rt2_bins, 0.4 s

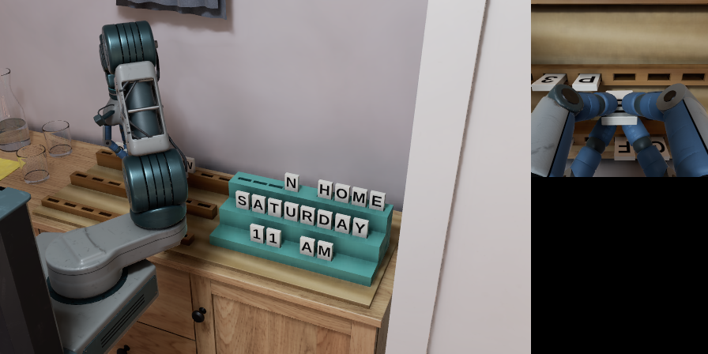R 493 203 152, 0 0 -100, 70 71 0, 14, tips 0 -16 157, 17 0 157, 0 17 157, -18 0 157. Base. Camera -655 -722 917, 78 36 -51, 42 -91 -1

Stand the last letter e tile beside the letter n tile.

0 132 71 140 128 125 128 255 128 128 128 128 128 128 128 128 128 128 128 128 128 128 128
